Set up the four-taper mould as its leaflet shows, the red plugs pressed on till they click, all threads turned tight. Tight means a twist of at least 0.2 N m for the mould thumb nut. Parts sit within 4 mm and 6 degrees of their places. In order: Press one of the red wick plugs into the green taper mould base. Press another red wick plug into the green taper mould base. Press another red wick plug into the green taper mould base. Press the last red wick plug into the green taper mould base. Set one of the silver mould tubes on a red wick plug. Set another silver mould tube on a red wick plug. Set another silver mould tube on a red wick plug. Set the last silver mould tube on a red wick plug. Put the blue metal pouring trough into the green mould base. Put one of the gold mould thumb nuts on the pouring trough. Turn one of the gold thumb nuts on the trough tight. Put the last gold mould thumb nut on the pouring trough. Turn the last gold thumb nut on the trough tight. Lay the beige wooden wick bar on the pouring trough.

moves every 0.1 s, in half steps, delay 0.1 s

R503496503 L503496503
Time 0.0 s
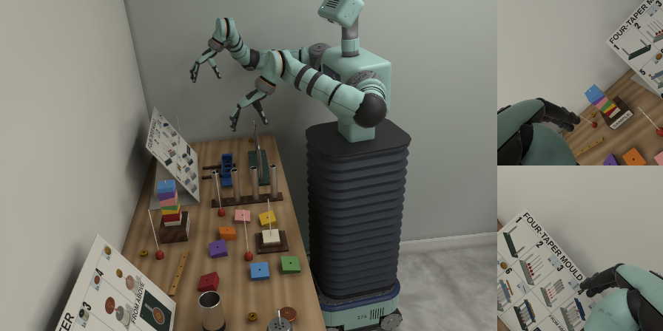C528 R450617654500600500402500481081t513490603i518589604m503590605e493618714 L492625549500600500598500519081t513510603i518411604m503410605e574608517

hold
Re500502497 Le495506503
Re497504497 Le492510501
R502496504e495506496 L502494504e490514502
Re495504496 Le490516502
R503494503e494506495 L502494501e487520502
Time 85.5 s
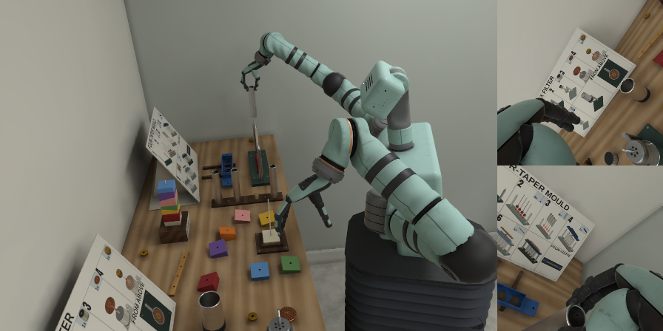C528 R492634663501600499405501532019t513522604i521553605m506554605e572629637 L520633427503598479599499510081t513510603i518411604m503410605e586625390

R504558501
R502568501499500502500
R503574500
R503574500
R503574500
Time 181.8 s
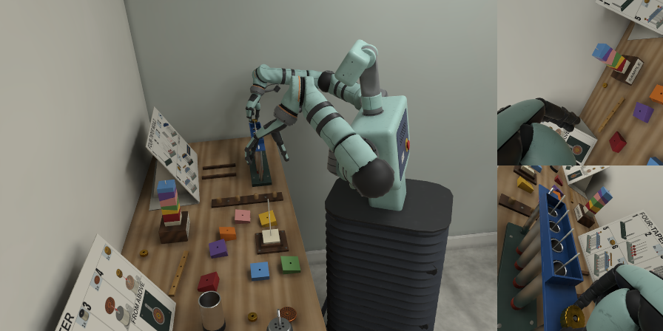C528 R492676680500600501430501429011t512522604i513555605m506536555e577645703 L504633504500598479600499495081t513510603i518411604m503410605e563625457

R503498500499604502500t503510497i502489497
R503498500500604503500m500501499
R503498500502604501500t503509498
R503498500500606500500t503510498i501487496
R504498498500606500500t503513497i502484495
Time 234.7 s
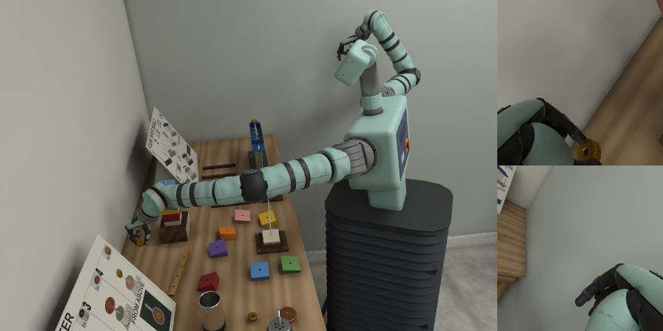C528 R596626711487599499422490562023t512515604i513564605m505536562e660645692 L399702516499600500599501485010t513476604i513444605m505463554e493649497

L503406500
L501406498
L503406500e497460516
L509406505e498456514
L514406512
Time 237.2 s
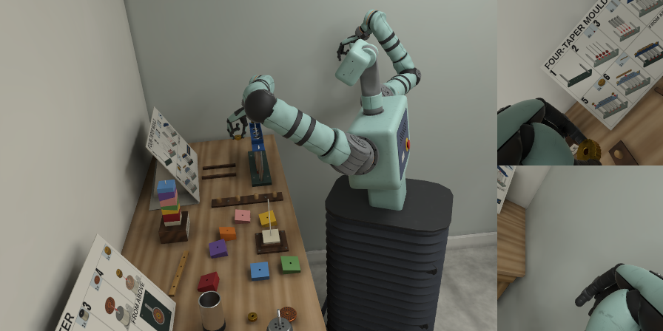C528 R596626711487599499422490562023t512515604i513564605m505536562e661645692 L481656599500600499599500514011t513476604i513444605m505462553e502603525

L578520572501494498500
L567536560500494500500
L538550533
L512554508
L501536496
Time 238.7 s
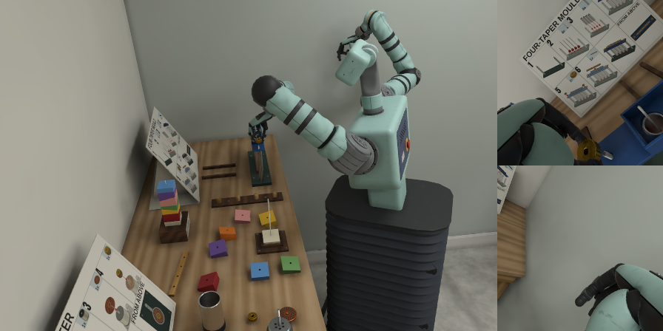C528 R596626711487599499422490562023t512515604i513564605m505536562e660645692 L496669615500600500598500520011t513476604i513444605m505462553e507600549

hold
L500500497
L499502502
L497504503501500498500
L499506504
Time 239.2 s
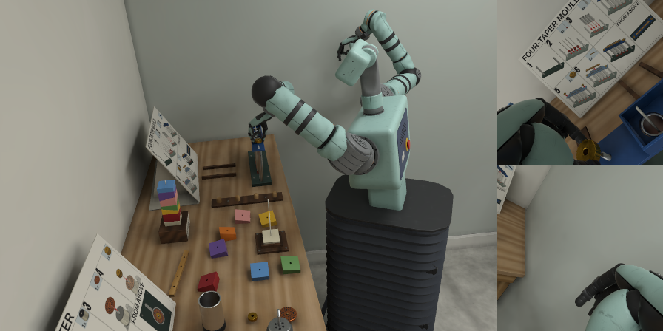C528 R596626711487599499422490562023t512515604i513564605m505536562e660645692 L496669615500600500598500520011t512476604i513444605m505462553e507601550

L500506503
L501504498
L501506496
L501508496
L501508498
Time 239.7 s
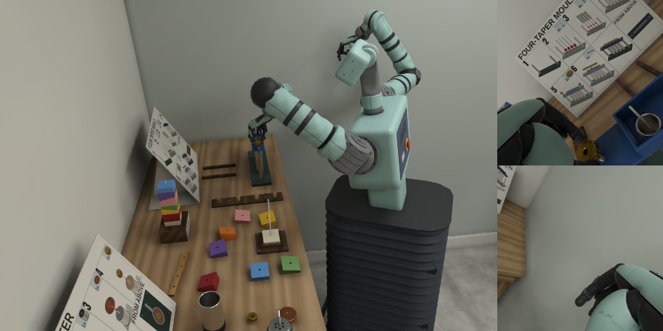C528 R596626711487599499422490562023t512515604i513564605m505536562e660645692 L496672616501600500598499520011t512476604i513444605m505462553e506602551

L501508498
L500508497
L501508496
L503504497
L501500496
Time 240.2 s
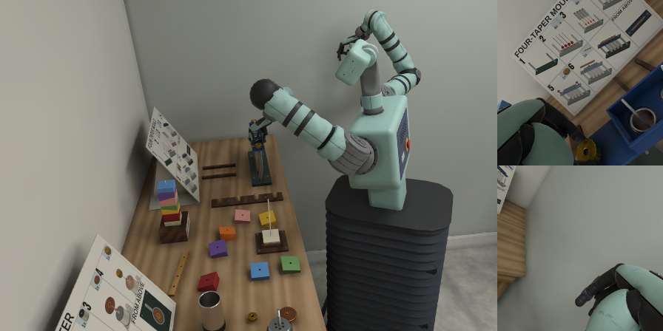C528 R596626711487599499422490562023t512515604i513564605m505536562e660645692 L496675616501600500598499520011t512476604i513444605m505462553e506604552

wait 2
Lt502485495i502514496
L500498497500504500500t502484495
L500496497500508500500i502515496
L500496497500516500500
L500496497500528500500
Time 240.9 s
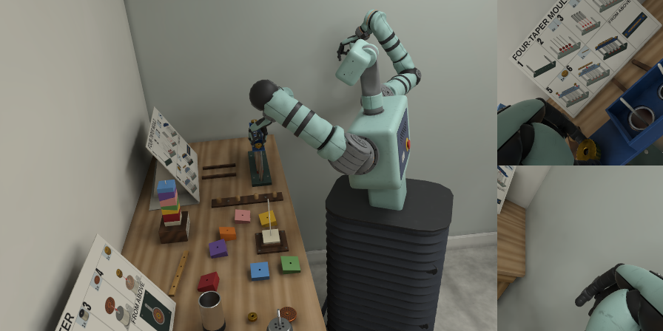C528 R596626711487599499422490562023t512515604i513564605m505536562e660645692 L496675616500600500599500515010t513476604i513444605m505462553e505604551

L500498497500546500500
L500498497500562500500e457544445
L501496496500576500500t501486496i502513497
L500498497501586498500t501487496i502512497
L500498497501592498500t500488497i502511497
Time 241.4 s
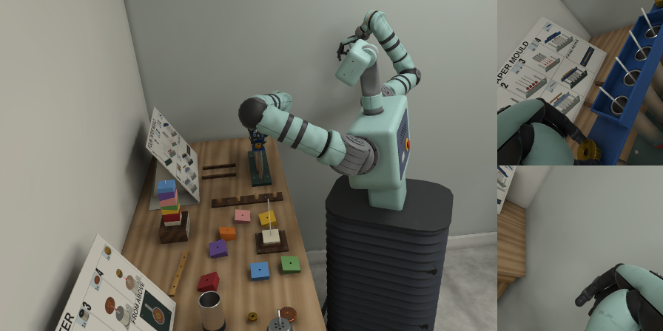C528 R596626711487599499422490562023t512515604i513564605m505536562e660645692 L496675616500600499592499460011t513476604i513444605m505462553e497613539

L501498496503594500500t500490497i501509497
L501498498503592500500t500491498i501508498
L501498498501592498500i501508498
L501498498501594498500t500488496i502511497
L501498498501594498500t500487496i502513497
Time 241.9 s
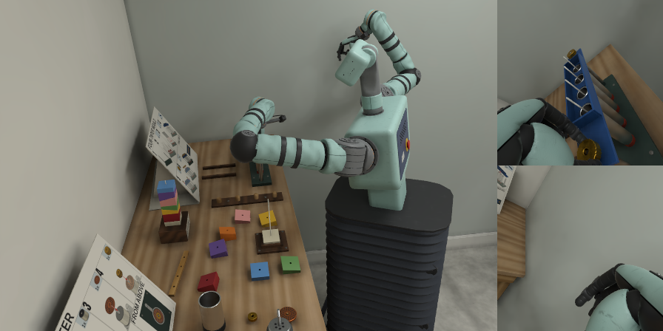C528 R596626711487599499422490562023t512515604i513564605m505536562e660645692 L496675616500600499528499404011t513476604i513443605m505462553e489631521

L501498498501592498500i502512497
L501498498501592498500t500485496i502514496
L501498498500594500500t500486496
L501498498500592500500i501513496
L504498498500582500500t500487496i501512496
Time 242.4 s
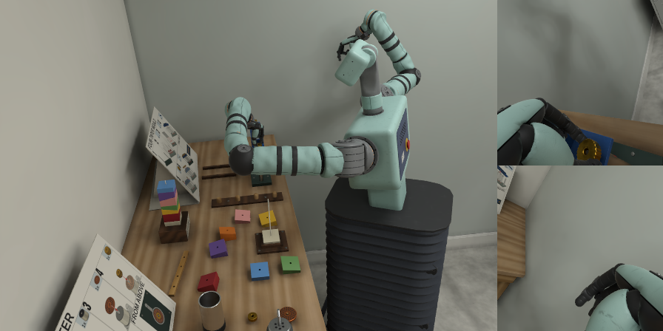C528 R596626711487599499422490562023t512515604i513564605m505536562e661645692 L496675616500600500444500417010t513476604i513444605m505462553e487644526

L503498497500570500500t500488497i501511497
L503498497500552500500t500489497i502510497
L503498497499534502500t500488496i502512497
L503498497499516502500t500487496
Lt500485495i502513496
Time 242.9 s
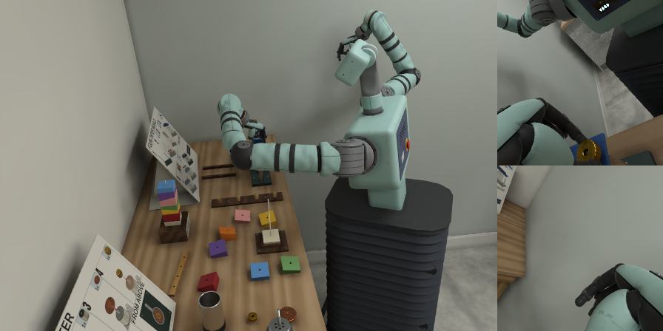C528 R596626711487599499422490562023t512515604i513564605m505536562e661645692 L496675616500600500411501455011t513476604i513444605m505462553e487646538

Lt500484495i502514496
Lt501484495i503515496
Lt501488497i502511497
L501498498500498500500t500496499i500504499
L503498497500494500500t500501500i499499500
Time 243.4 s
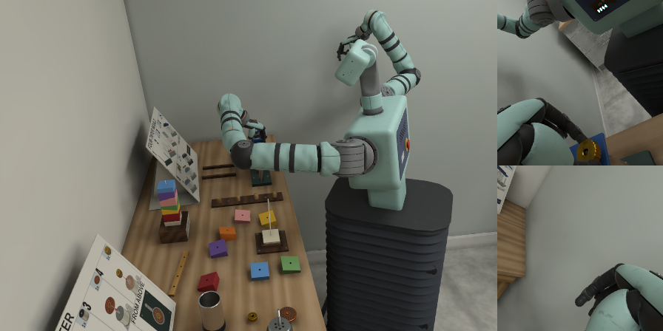C528 R596626711487599499422490562023t512515604i513564605m505536562e661645692 L496675616500600500411500455011t513476604i513444605m505462553e487646539

L503498497500484500500t500501500i500498500
L501498498500472500500t500501500i500498500
L500498497500454500500t501501500i500497500
L501496496500438500500t501505500i500496500m500500501
L501496496502424501500t501506500m500501505
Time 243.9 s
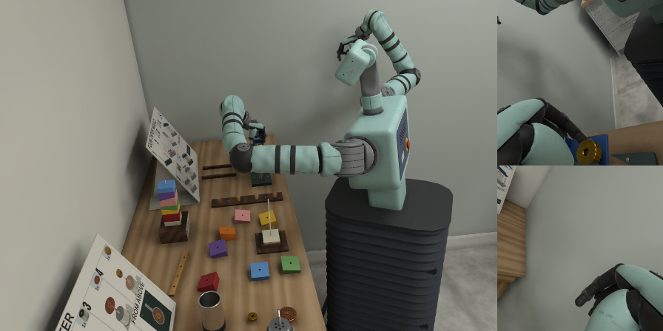C528 R596626711487599499422490562023t512515604i513564605m505536562e661645692 L496675616500600499427500431016t512480604i513441605m505462553e487646534

L501496496502412501500m500502506
L501496496500408500500t500502500i500499500m500501506
L503496497500408500500i500499500m500500505
L501496498502408501500t500499500
L501498498502408501500
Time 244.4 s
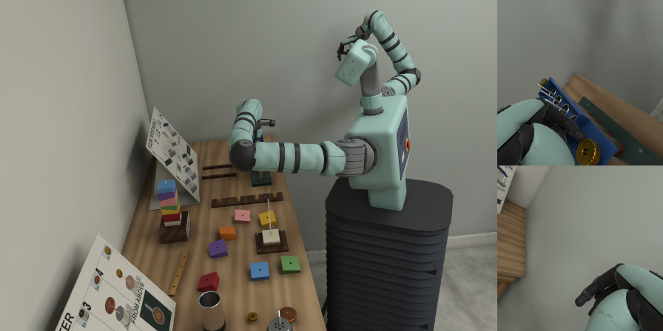C528 R596626711487599499422490562023t512515604i513564605m505536562e661645692 L496675616500600499503499400021t513485605i513438605m505464561e488637521

L501498498502408501500m500500501
L501496498501406498500
L501496498500406500500
L500496497499408502500
L503496497499408502500
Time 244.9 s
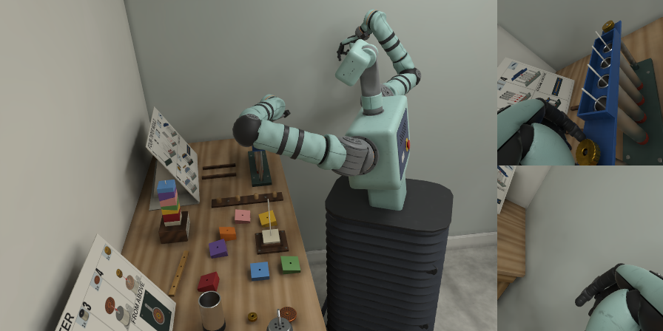C528 R596626711487599499422490562023t512515604i513564605m505536562e660645692 L496675616501600500579499438021t513484604i513437605m505464562e492621528

L503496497499406502500
L500496497499406502500
L500494497499408502500
L503494497499416502500
L503496497497430500500e564462570
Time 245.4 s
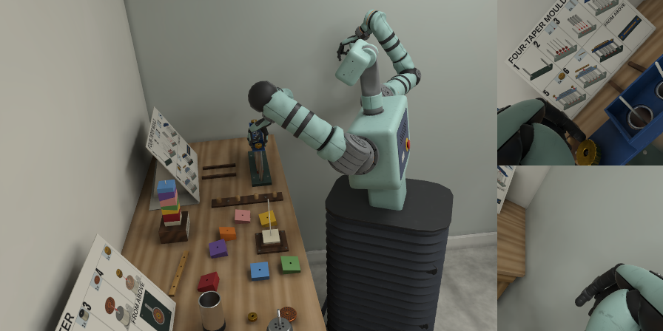C528 R596626711487599499422490562023t512515604i513564605m505536562e660645692 L496675616501600501598499520021t513484604i513437605m505464562e504605550

L503496497497450500500e558468555
L503496497499468502500e546478539
L501496498500484500500
L500496497500494500500
hold
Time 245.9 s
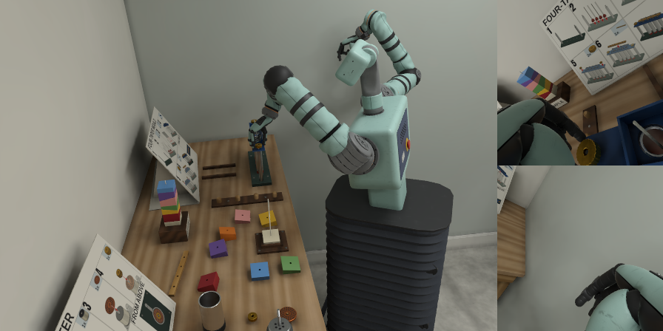C528 R596626711487599499422490562023t512515604i513564605m505536562e660645692 L496675616500600500585500553021t513484604i513437605m505464562e517597562

hold
Lt500497500i500502500
Lt500495500i500505500
hold
Lt500496500i500505500
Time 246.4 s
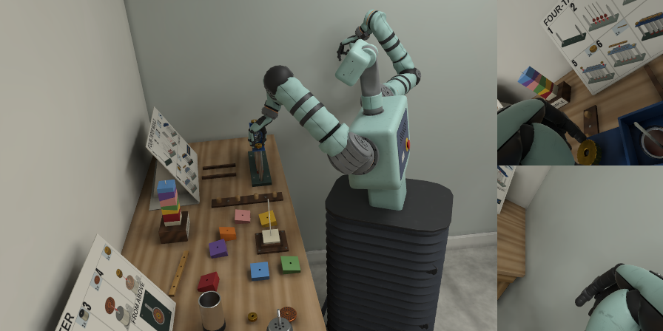C528 R596626711487599499422490562023t512515604i513564605m505536562e660645692 L496675616500600500585500553016t513481605i513440605m505464562e517597562

Lt500499500i500501500
Lt500494499i500506499m500500499
Lt500488497i501512497m500500498
Lt501484495i502515495m500500497
Lm500500497
L503498497500504500500t501484495i502515495m500500497
L503496497500508500500t502484496m500500497
L501496496500516500500
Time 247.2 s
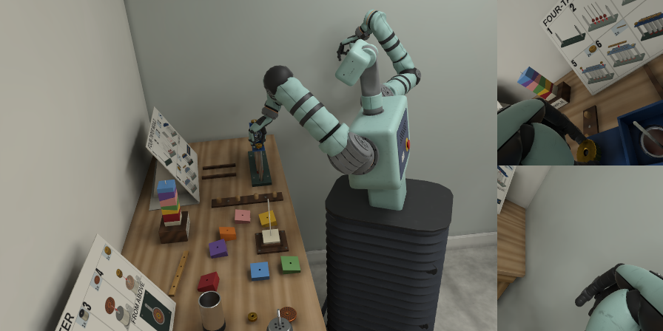C528 R596626711487599499422490562023t512515604i513564605m505536562e660645692 L496675616500600500585500552010t513477604i513444605m505464558e517597562

L501496496500528500500m500500497
L501498496500546500500
L500498497501562498500
L500498497501582498500t499485495m500499498
L501498498501598498500
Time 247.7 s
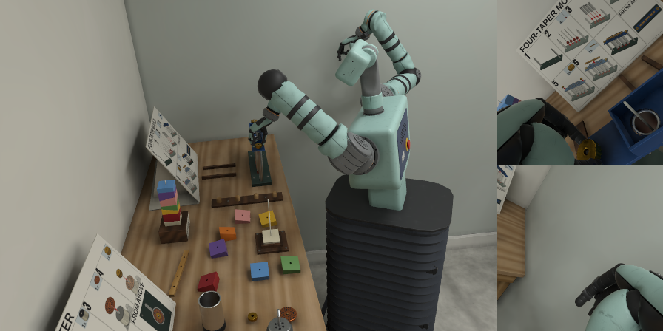C528 R596626711487599499422490562023t512515604i513564605m505536562e660645692 L496675616500600500598500519010t514476604i512444605m505464554e510599553

L501498498500604500500
L501498496503606500500
L501498496501608498500
L503498497501606498500
L503498497501606498500
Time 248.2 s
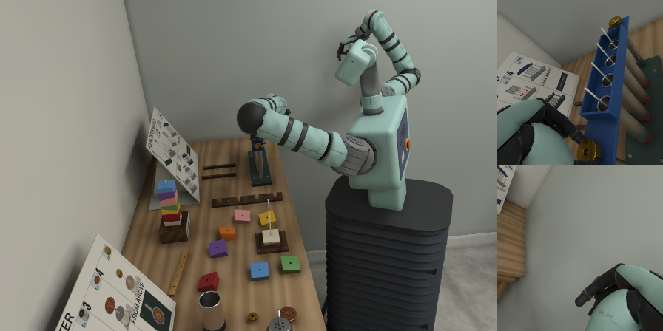C528 R596626711487599499422490562023t512515604i513564605m505536562e660645692 L496675616500600499570499429010t513476604i512444605m505463553e495615528

L500498497501606498500
L500498497501606498500
L500498497501606498500
L501498498501608496500
L501498498501606496500
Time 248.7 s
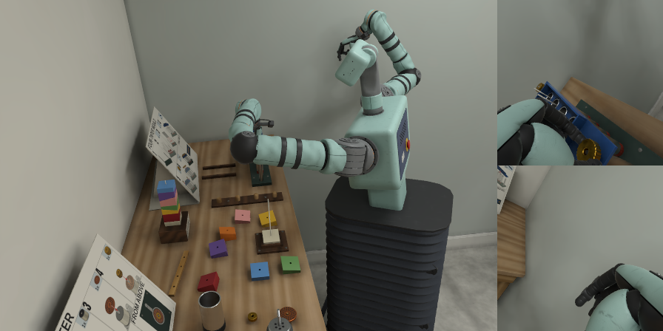C528 R596626711487599499422490562023t512515604i513564605m505536562e661645692 L496675616498600499478499403010t513476604i512444605m505463553e489633521

L501498498500592497500
L503498497498574499500
L503498497498552499500
L503496497498532499500
L503496497500516500500
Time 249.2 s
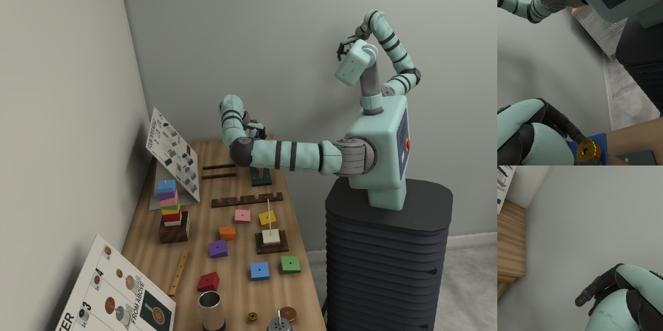C528 R596626711487599499422490562023t512515604i513564605m505536562e660645692 L496675616500600500416500446010t513476604i512444605m505463553e487642535

hold
hold
hold
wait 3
L505496497
hold
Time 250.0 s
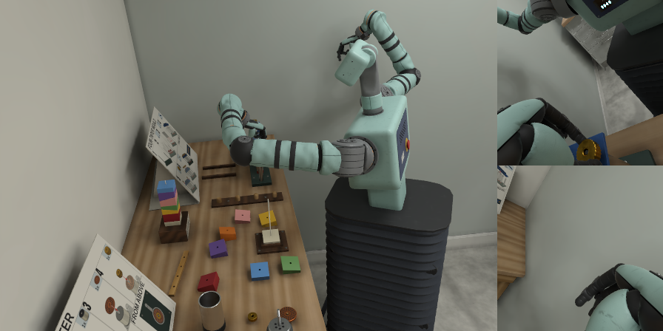C528 R596626711487599499422490562023t512515604i513564605m505536562e661645692 L496675616500600500412500452010t513476604i512444605m505463553e487642537

hold
hold
L503496497500498500500t499492498i501508498
L503496497500496500500t500499500i500499500
L503496497500488500500t500501500
L503498497500478500500t500501500i500498500
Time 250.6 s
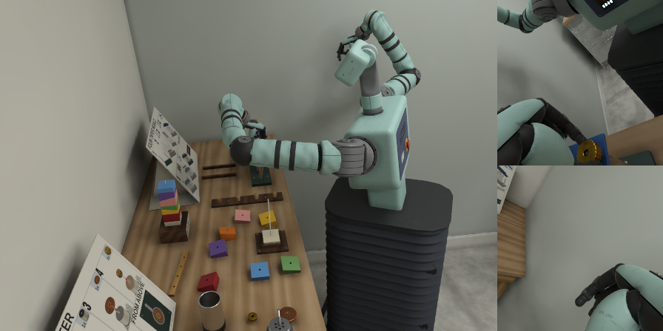C528 R596626711487599499422490562023t512515604i513564605m505536562e661645691 L496675616500600500413500451012t513478604i512444605m505463553e487642537

L503498497500464500500t500501500i500498500
L501498496500448500500t501502500i500497500
L501498496500430500500t501503499i500497500e502478449
L501496496502416501500
L501496496503410500500t500503500i500498500m500501504
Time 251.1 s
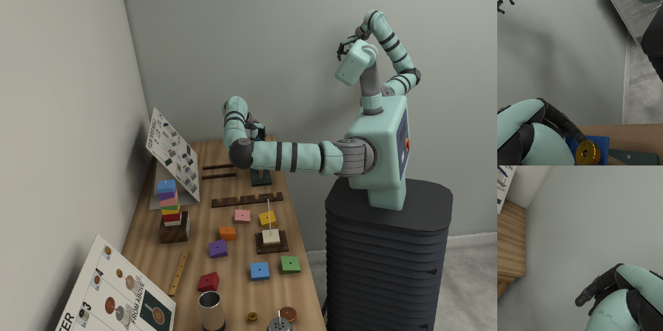C528 R596626711487599499422490562023t512515604i513564605m505536562e661645692 L496675616500600499441499419017t513481604i512440605m505463553e487639527

L501496498503410500500m500500505
L501496498500408500500m500500506
L501496498500408500500i500499500m500500505
L501496498502408501500m500500504
L501496498502408501500m500500503
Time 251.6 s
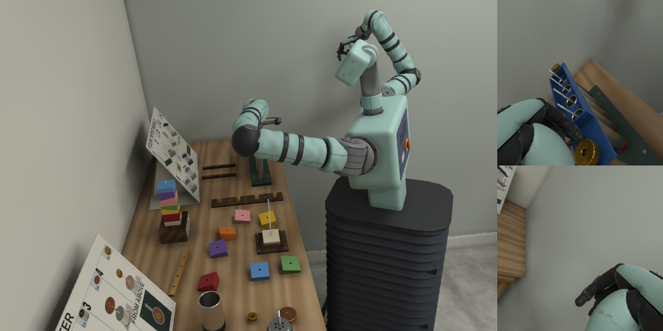C528 R596626711487599499422490562023t512515604i513564605m505536562e660645692 L496675616501600499524499403021t513484604i512438605m505463559e492624520

L501496498500406503500
L500496497499406502500
L500496497499406502500
L500496497497406503500
L500496497497408503500
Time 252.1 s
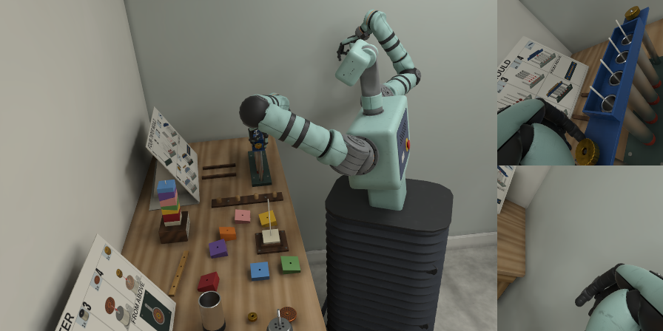C528 R596626711487599499422490562023t512515604i513564605m505536562e660645692 L496675616502600501590499457021t513484604i512438605m505463562e499608536

L501494496497408503500
L503494497499412502500
L501496498499422502500
L500496497497438500500
L501496496497458500500
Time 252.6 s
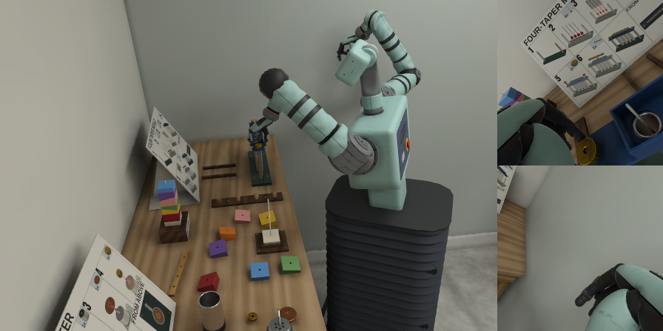C528 R596626711487599499422490562023t512515604i513564605m505536562e660645692 L496675616500600501593499538021t513484604i512438605m505463562e514597558

L503496497499478502500
L503496497500492500500
L501496496500498500500
hold
hold
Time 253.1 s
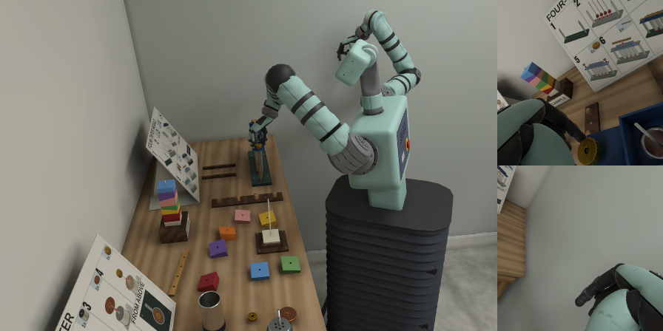C528 R596626711487599499422490562023t512515604i513564605m505536562e660645692 L496675616500600500582500557021t513484604i512438605m505463562e518596563

L501498498
hold
L500498497
L500498497
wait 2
Lt500495500i500504500
hold
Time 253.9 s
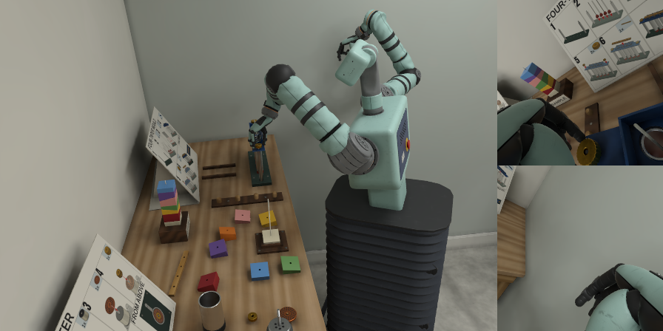C528 R596626711487599499422490562023t512515604i513564605m505536562e660645692 L496675616500600500583500556021t513484604i512438605m505463562e518597563

Lt500495500i500504500
Lt500496500i500504500
Lt500501500i500500501
Lt500497499i501504499
Lt501491498i502510498m500500498
Lt501483496i502517495m500500497
Lt501485496
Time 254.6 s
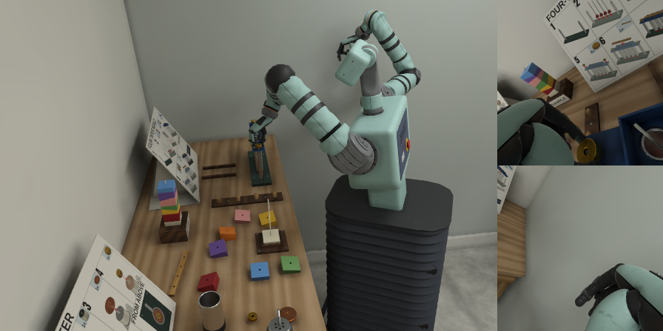C528 R596626711487599499422490562023t512515604i513564605m505536562e660645692 L496675616500600500583500556011t513477604i513444605m505463561e518597563

Lt501485496m500500497
L501498498500502500500
L503498497500504500500m500500497
L503496497500512500500
L501498498500522500500
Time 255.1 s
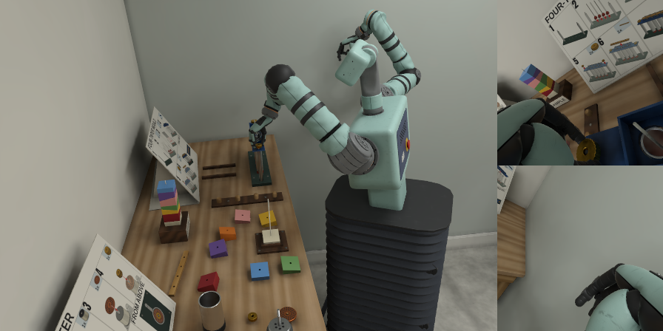C528 R596626711487599499422490562023t512515604i513564605m505536562e660645692 L496675616500600500584500554010t513476604i512444605m506463557e518597563

L501498496500536500500m500500498
L501496496501552498500
L500498497501570498500
L500498497500586500500m500499498
L501498498502592501500
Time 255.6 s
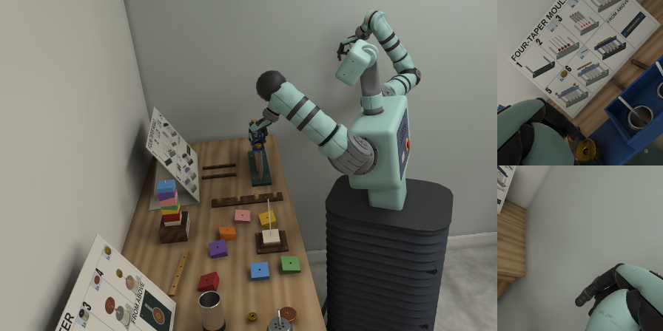C528 R596626711487599499422490562023t512515604i513564605m505536562e660645692 L496675616500600499600500507010t514476604i512444605m506463554e511598553

L501498498503594500500
L501498498501596498500
L501498498501596498500
L501498498501596498500
L501498498500596500500
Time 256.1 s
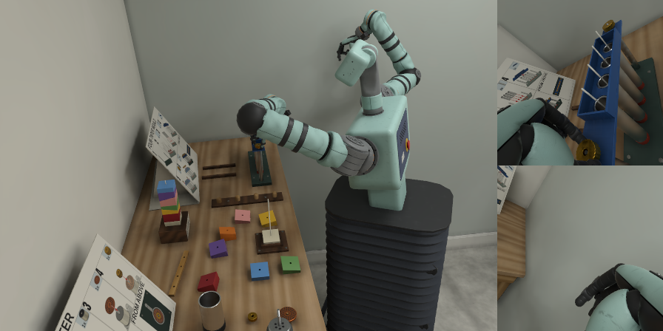C528 R596626711487599499422490562023t512515604i513564605m505536562e660645692 L496675616500600500567500426011t513476604i512444605m506462553e496613530

L501498498500596500500
L501498498501596498500
L501498498501596498500
L501498498500596500500
L503498500500596500500
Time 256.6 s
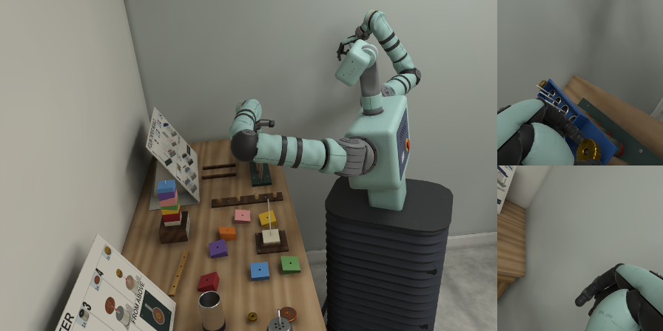C528 R596626711487599499422490562023t512515604i513564605m505536562e660645692 L496675616500600499483499402011t514476604i512444605m506462553e490630520

L504498498500596497500
L504500498498592499500
L504498498500580500500
L504498498500562500500t499486495
L504498498499544502500
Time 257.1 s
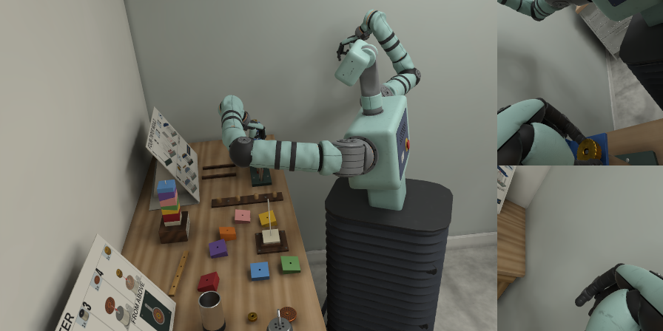C528 R596626711487599499422490562023t512515604i513564605m505536562e660645692 L496675616500600501417501445011t514476604i512444605m506462553e487641533

L503498497499526502500
L503498497
hold
hold
Lt499492498i501507498
